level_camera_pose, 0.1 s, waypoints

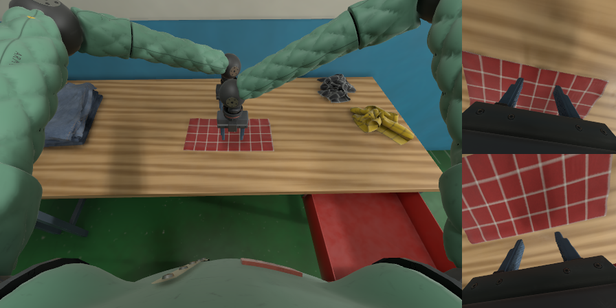R 6 607 511, 0 100 -1, 100 0 0, 62. L -7 620 679, 0 100 -6, 100 0 -3, 61. Base. Head 0 54. Camera 1494, 0 82 57, 100 0 0
R501652378500600499600500500062 L498655420500600494600500497061 B500500500 E500500

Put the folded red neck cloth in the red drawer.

R499657379500600500600500501062 L498658419500600496600500498061 E500499
